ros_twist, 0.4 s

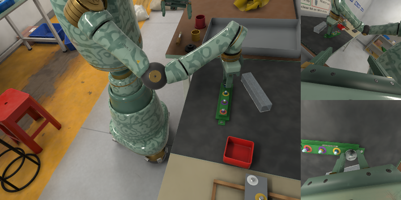R 528 -244 45, 0 -1 -100, -10 99 -1, 35. L 334 48 199, 7 -96 -28, -94 -15 31, 110. Base. Camera 398 -884 682, -20 64 -74, 98 10 -18

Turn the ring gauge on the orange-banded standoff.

right_twist: {linear: {x: 0.000, y: 0.000, z: 0.001}, angular: {x: 0.01, y: 0.01, z: 2.02}}
right_gripper: {position: 0.047}
left_twist: {linear: {x: 0.000, y: 0.000, z: 0.000}, angular: {x: 0.00, y: 0.00, z: 0.00}}
left_gripper: {position: 0.110}
cmd_vel: {linear: {x: 0.000, y: 0.000}, angular: {z: 0.000}}
